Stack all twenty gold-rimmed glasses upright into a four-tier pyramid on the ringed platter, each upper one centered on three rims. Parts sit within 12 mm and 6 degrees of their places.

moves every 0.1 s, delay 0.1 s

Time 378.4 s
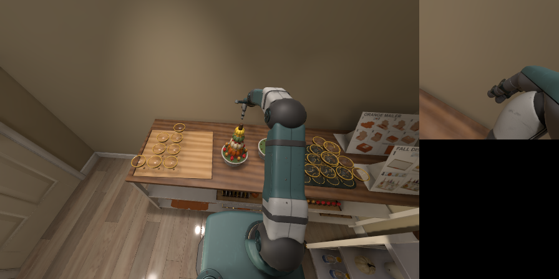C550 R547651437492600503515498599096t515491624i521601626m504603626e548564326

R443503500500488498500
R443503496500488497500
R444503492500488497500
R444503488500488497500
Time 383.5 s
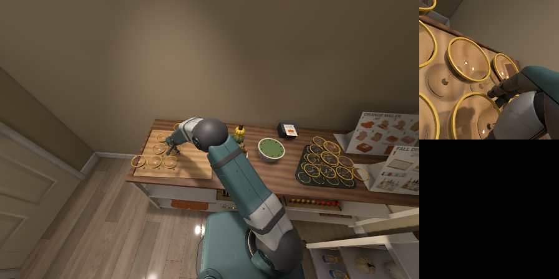C550 R439685385506600506429500570079t515500626i521596627m504591626e499572315

Rt500512501i500495501m500490499
hold
Rt499512501i500495501
Rt499513501
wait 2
R501486500
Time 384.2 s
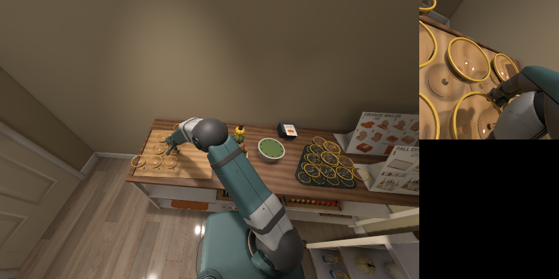C550 R439685385506600506429500570077t515500626i521594628m504591626e499572315

R501470500
R501456500
R503448501500501500500
R510446506500502500500
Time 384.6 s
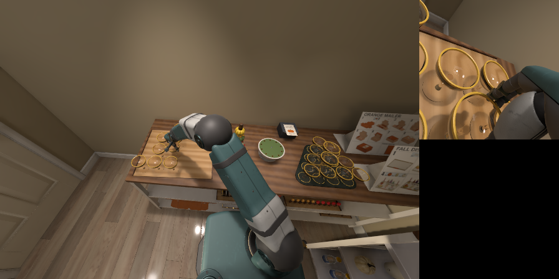C550 R439672385506600506429500570077t515500626i521594628m504591626e503562310

R520450510500504500500
R532461515500506500500
R541472519500508500500
R546482523500509500500
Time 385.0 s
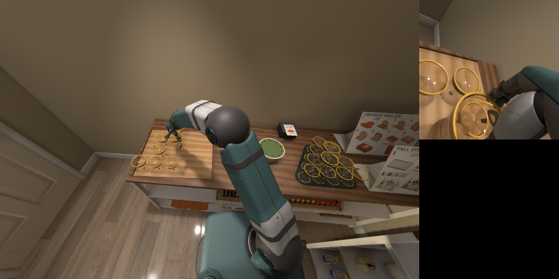C550 R449653391506600506434500575077t515500626i521594628m504591625e512553306

R550488524500509500500
R551491525500509499500
R551491525500510500500
R552492525500510500500
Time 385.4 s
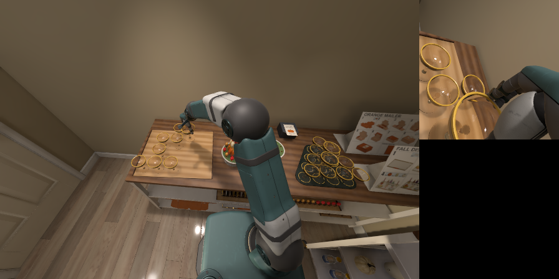C550 R470647401507600505445500584077t515500626i521594628m504591626e521551308

R553491524500510500500
R552491522500509500500
R553491520500509499500
R554491518500510500500
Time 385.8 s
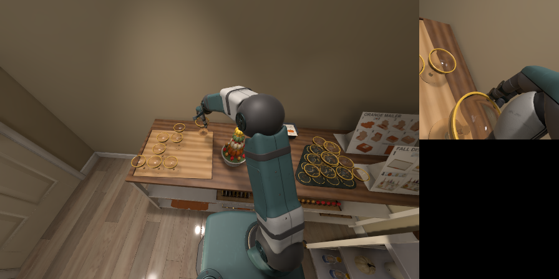C550 R492644411508600504458500591077t515500626i521594628m504591626e529550310

R555490516500510500500
R556490513500509500500
R556490510500509500500
R556491508500510500500
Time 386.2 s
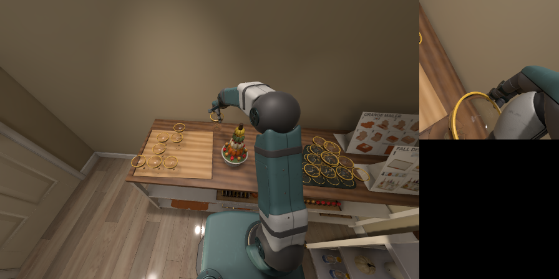C550 R515640417508600502472500596077t515500626i521594628m504591626e537549311

R557491506500510500500
R557490503500509499500
R557490501500509499500
R557490499500510500500
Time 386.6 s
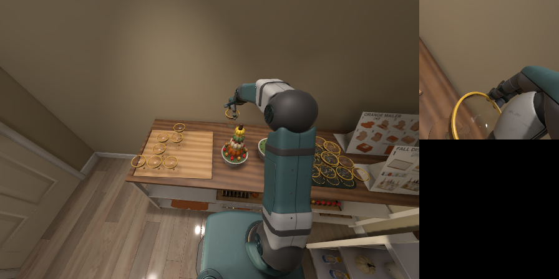C550 R538636419509600501486500599077t515500626i521594628m504591626e545547310

R557491497500510500500
R557490494500510500500
R557490493500510500500
R556490491500509499500
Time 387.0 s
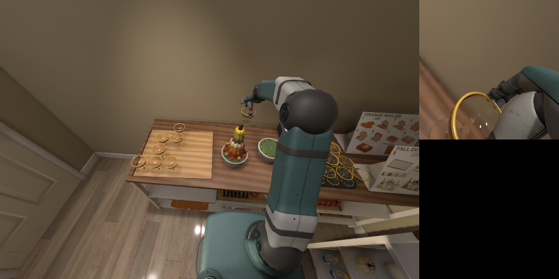C550 R562632418508600500501500600077t515500626i521594628m504591626e552546308

R556491490500509499500
R556490488500510500500
R555490487500510500500
R555491485500510500500
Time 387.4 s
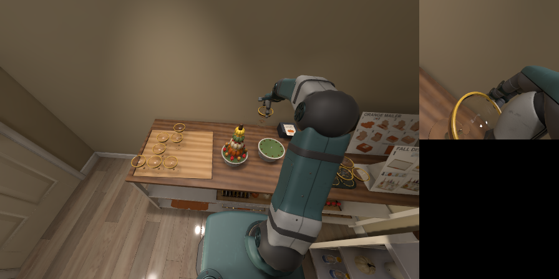C550 R588627413508600498518500598077t515500626i521594628m504591626e559545305

R555491484500509499500
R554491483500509499500
R554491481500510500500
R554491480500510500500
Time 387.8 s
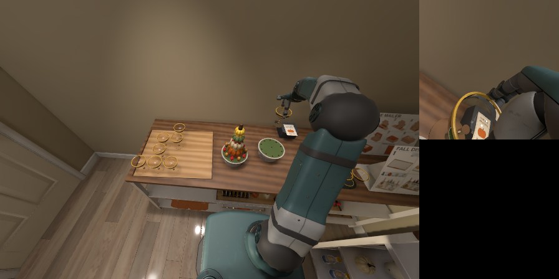C550 R608624407508600497530500595077t515500626i521594628m504591626e566546302

R554491479500509500500
R552491478500509500500
R552491478500509500500
R552491477500509500500
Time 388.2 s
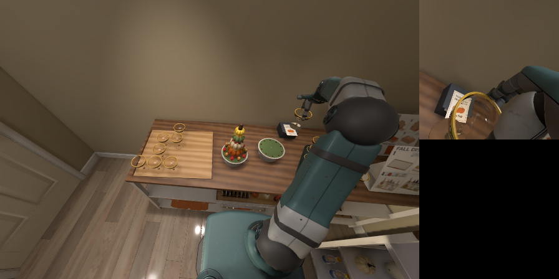C550 R631621399507600496544500590077t515500626i521594628m504591626e573547300

R552491476500509499500
R552491476500509499500
R552491477500509500500
R552491477500509500500
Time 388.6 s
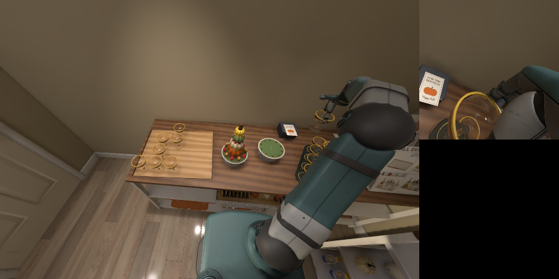C550 R653617389507600495555500583077t515500626i521594628m504591626e581550299

R552492476500509499500
R552491476500508499500
R551492476500508499500
R550499477500508500500
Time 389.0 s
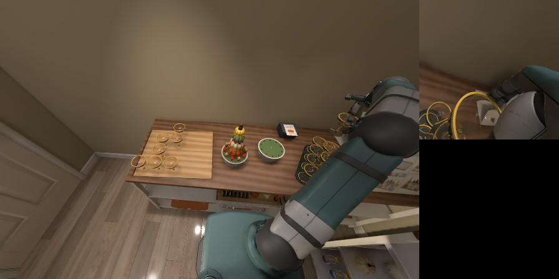C550 R675613380506600494566500575077t515500626i521594628m504591626e592557299

R548509478500507500500t498513501i499496501m501491499
R539526482500506499500
R528541487500504499500
R516550492
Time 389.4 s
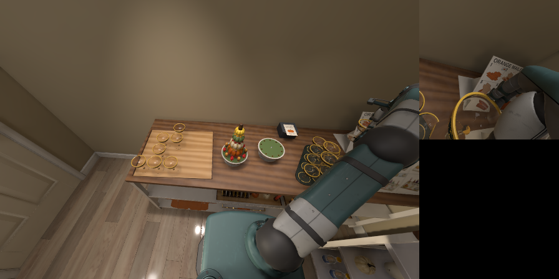C550 R693621372505600494573500569077t514500626i520593628m504590625e601567300

R508554495500501499500
R503554498
R500552499t501513501
R499542500500500500500
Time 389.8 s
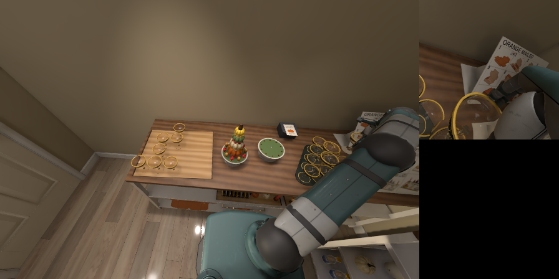C550 R697644370506600494574500568077t514500626i520593628m504590625e605573301

R500529500
R500515500
hold
hold
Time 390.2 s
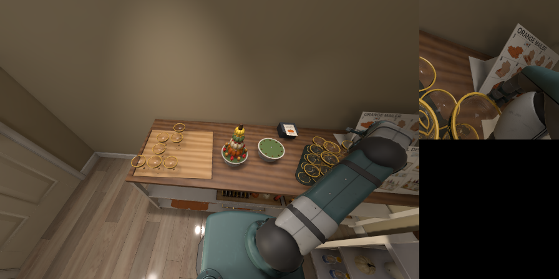C550 R696655370506600493574500568077t515500626i520593628m504590625e606576302

R499499500
R499500500
R500505502
R500510503
R500513502
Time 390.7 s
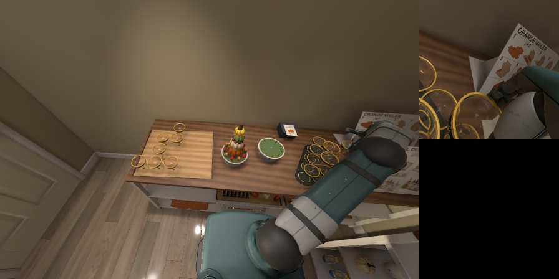C550 R696656371506600494574500568077t515500626i520593628m504590625e607577303

R500511501
R500506500
hold
hold
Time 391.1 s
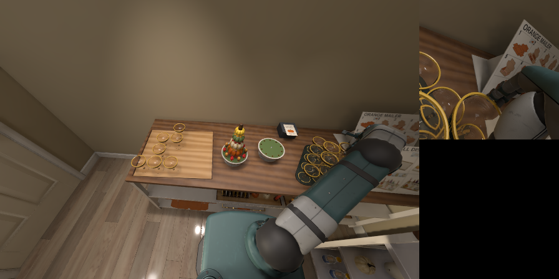C550 R697660371506600494574500568077t515500626i520593628m504590625e607579303

R499501500t501507501i500498500m500496500
Rt501500500i500501500m500499500
Rt500498500i500502500m500502500
Rt500497500m500505500
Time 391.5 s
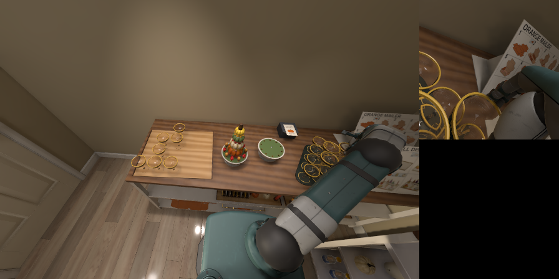C550 R696660371506600494574500568079t515498625i520593628m504590625e607578303

Rt500497500
hold
hold
Rt500501500
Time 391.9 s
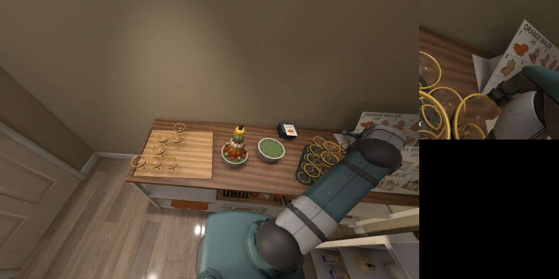C550 R696660371506600494574500568084t515495625i520594628m504595625e607579303

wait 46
R500500499
hold
hold
hold
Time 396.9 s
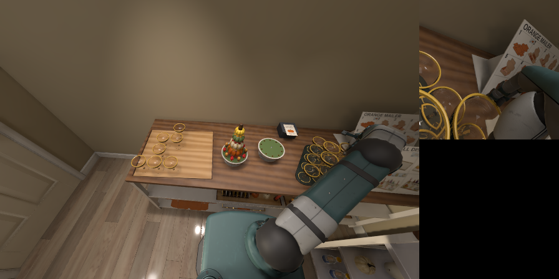C550 R696660371506600494574500568084t515495625i520594628m504595625e607578303

Rt500497500i500506499m500510500
Rt500495499i501510497m500511500
Rt500495499i501510497
Rt500496499
hold
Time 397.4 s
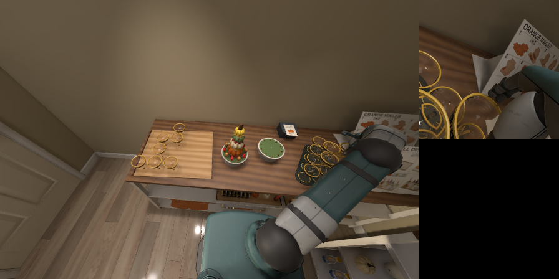C550 R696660371506600494574500568096t515491624i521604625m504606626e607578303

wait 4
Ri500501500
hold
hold
R498486500
R495474501500499500500
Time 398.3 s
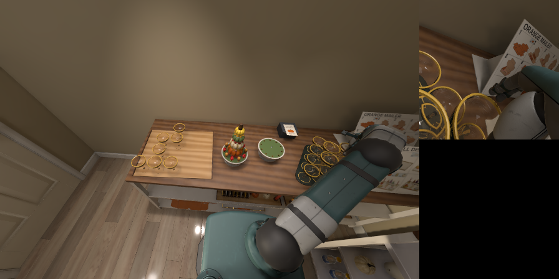C550 R696658371506600494574500568096t515489623i521605624m504606625e606577302

R481470509500498500500
R466476519501496501500
R457485526501494501500
R454495528501494501500
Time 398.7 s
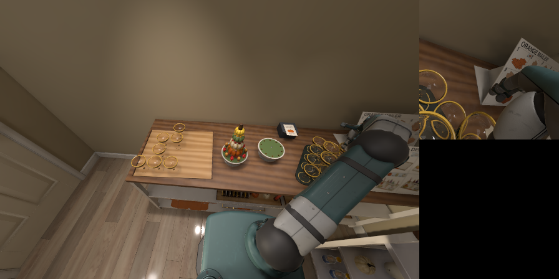C550 R684648378506600495570500572096t515489623i521605624m504606625e599568303

R453499529501493501500
R452501529501493501500
R452501530501493501500
R452500530501493501500
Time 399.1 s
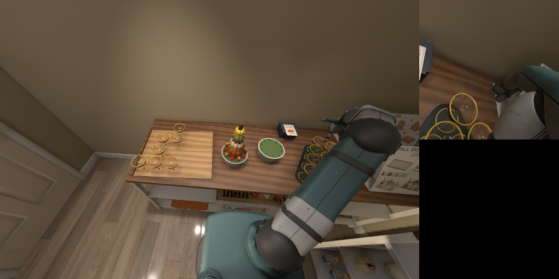C550 R663648390505600497562499579096t515489623i521605624m504606625e590562307

R452501529501493502500
R451501529501493502500
R451501530501493501500
R452500530501493501500
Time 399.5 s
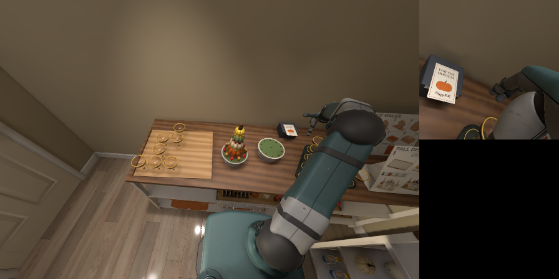C550 R643649402504600499553499585096t515489623i521605624m504606625e582560310

R452500529500493501500
R451500529500493501500
R450501528501493501500
R450501527501493501500
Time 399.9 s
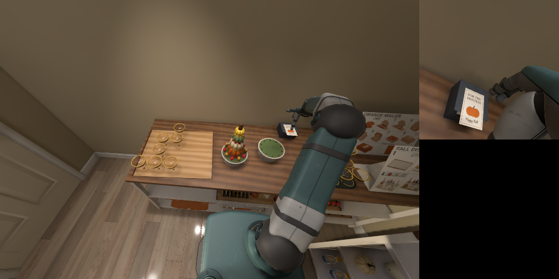C550 R622649414502600500544499590096t515489623i521605624m504606625e575560315

R450501525501493501500
R449501524500493502500
R448501523500493502500
R448501522501493501500
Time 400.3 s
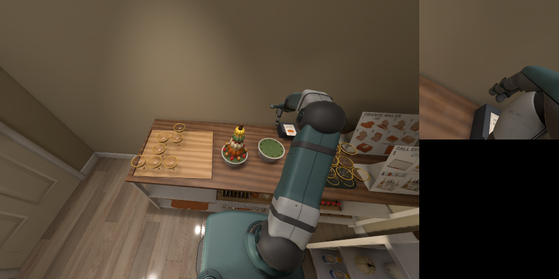C550 R600649424500600500534500594096t515489623i521605624m504606625e567561319

R447500520501493501500
R446500517501493502500
R445501515501493502500
R445501513501493502500
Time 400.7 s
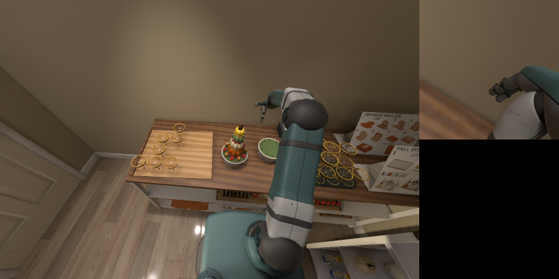C550 R578650431498600502524499597096t515489623i521605624m504606625e559562323

R445500511500493502500
R444500509500493502500
R444501505501494502500
R444501502501494502500
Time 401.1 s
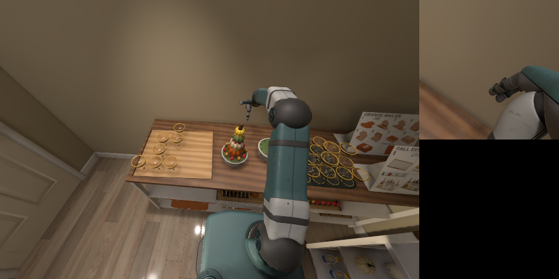C550 R551650435495600502513499599096t515489623i521605624m504606625e550562324

R444500499500493502500
R444501496500493502500
R444501492500493502500
R445501488500493502500
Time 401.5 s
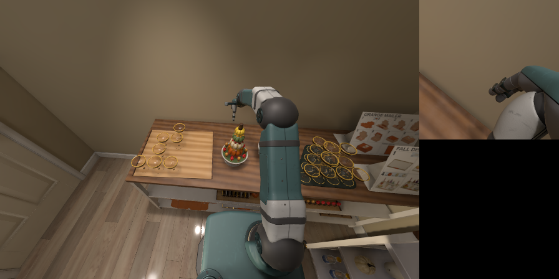C550 R530650433493600501503499600096t515489623i521605624m504606625e541561323

R446500484500493502500
R447501481500494502500
R448501478500494502500
R450501475499493502500
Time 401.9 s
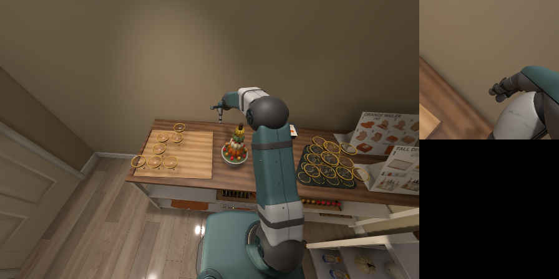C550 R508651425490600501494499600096t515489623i521605624m504606625e533557319

R452500472499493501500
R453500469500493502500
R455501466500493502500
R456501464499493501500
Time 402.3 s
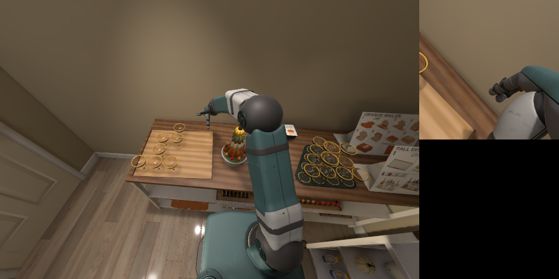C550 R489651411488599499483499599096t515489623i521605624m504606625e527553313

R458500462499493501500
R460500461499493501500
R460501459499493501500
R460501460499492502500
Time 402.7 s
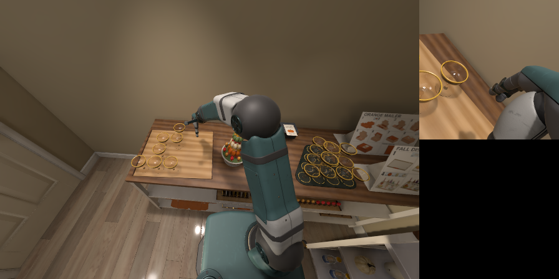C550 R472651395487599497472499596096t515489623i521605624m504606625e521548305

R460501460499492501500
R460502460499492501500
R460505460499492501500
R461509460499492501500
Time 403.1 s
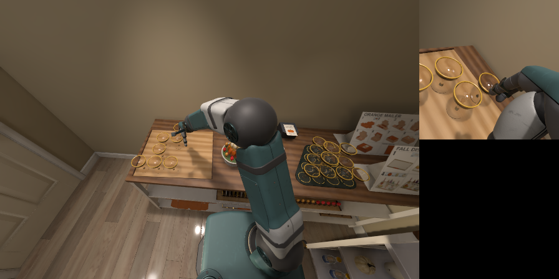C550 R455652378486599494461500592096t515489623i521605624m504606625e516546299

R463519462499492501500
R467528467499493501500
R474538474499495501500
R482544481500496501500
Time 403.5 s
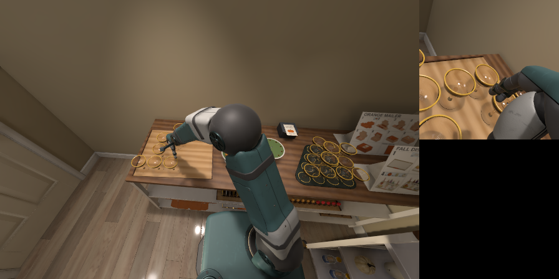C550 R442664364486599491451500587096t515489623i521605624m504606625e508550299

R489539489
R495528495
R499515498500500500500
R500505499
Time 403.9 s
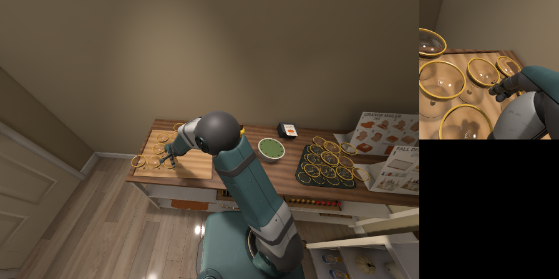C550 R439677361485598491449500586096t515489623i521605624m504606625e502556303

hold
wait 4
R500499501
hold
hold
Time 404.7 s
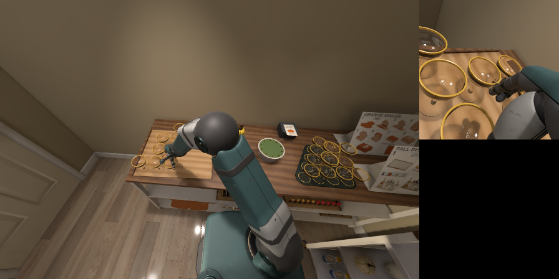C550 R439677361485598491449500586096t515489623i521605624m504606625e502556303

hold
R500509500
R500518500
R500521501
R501518500
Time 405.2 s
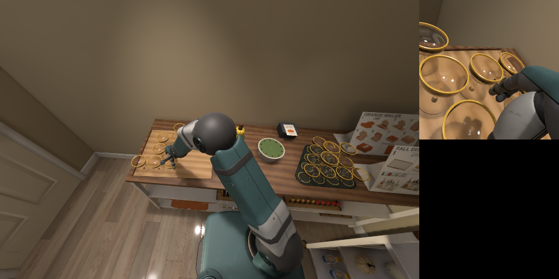C550 R439682361485598491449500586096t515489623i521605624m504606625e500560305

R501510500
hold
hold
hold
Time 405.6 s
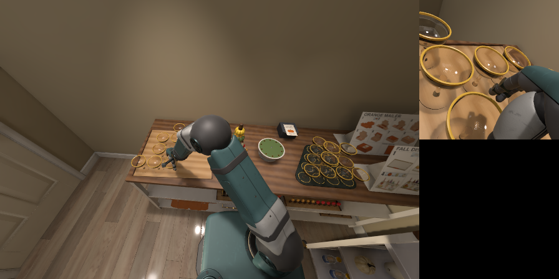C550 R439685361485599491450500586096t515489623i521605624m504606625e499562306

Rt500504501i500495501m500495500
hold
Rt500507501i500493501
Rt500506500i500495500m500495500
Ri500495500m500495500
Rt500504500i500496500
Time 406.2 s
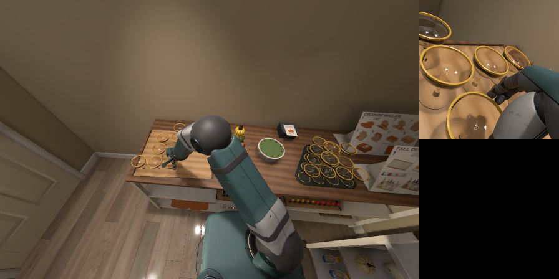C550 R439685361485599491450500586085t515497624i521596626m504598625e499562306

Rt500505500i500496500m500495500
Rt500505500i500496500m500495500
Rt500502500i500501500m500495500
Rt500499500i500501500m500495500
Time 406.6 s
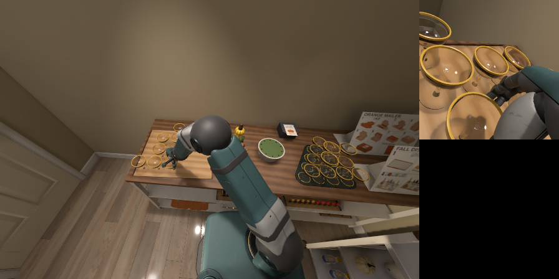C550 R439685361485599491450500586078t515500624i521594625m504593625e499562306

Rm500495500
Rm500495500
Rt500502500i500499500m499500500
Rt500510501i500495501m500499500
Rt501517501i500490501m500497500
Rt501521500i500488501m501493499
Rt501519500i499488501
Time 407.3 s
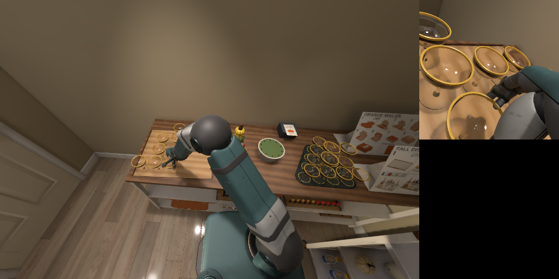C550 R439685361485599491450500586074t515503625i522593626m504589625e499562306

Ri499487501m500492499
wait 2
R500486500t500518500
R500470500
R501456499
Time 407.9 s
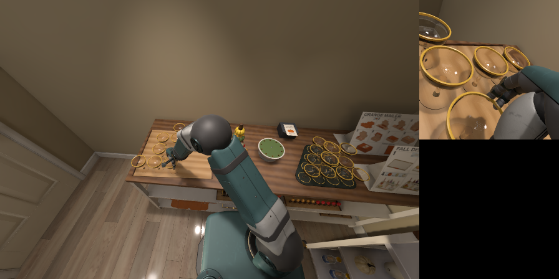C550 R439682361485599491450500586074t515503625i521593626m504589625e502558304

R502447499
R502443500
R503443500
R504444500500501500500
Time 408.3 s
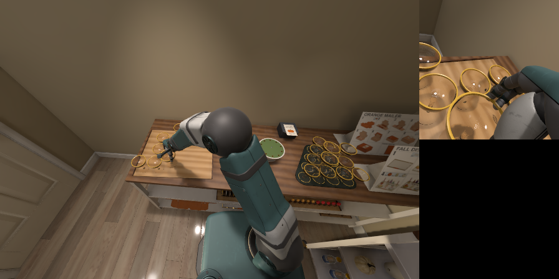C550 R440659361485599492450500586074t515502625i521593626m504589625e511546294

R505444500
R506444500500501500500
R508444500500501500500
R510445500500502500500
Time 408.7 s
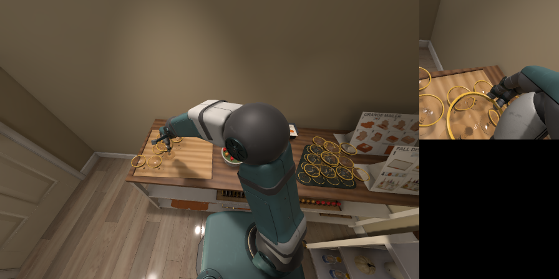C550 R443632361485598492451499587074t515502625i521593626m504589625e520538285

R513445500
R516446501500502500500
R521448500499503500500
R528452500499505500500
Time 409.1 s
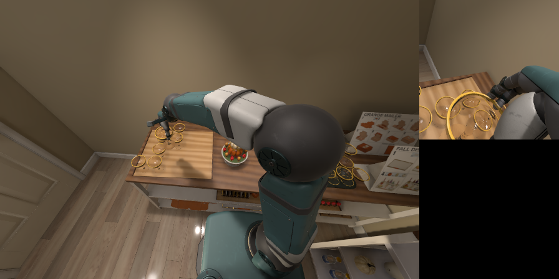C550 R449611361484598492454499589074t515502625i521593626m504589625e529533276

R535459500500506500500
R544472501500507500500
R552486501500509499500
R556497501500510499500
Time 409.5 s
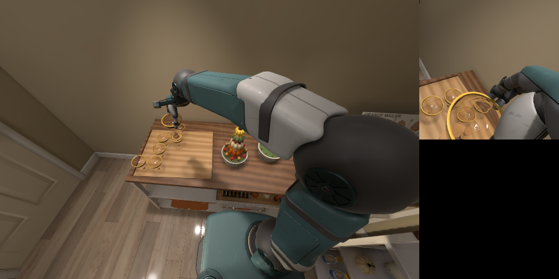C550 R465596361483598494463500593074t515502625i521593626m504589625e539530266

R558503501500511499500
R558505501500512500500
R558506501500512500500
R559506501499513499500
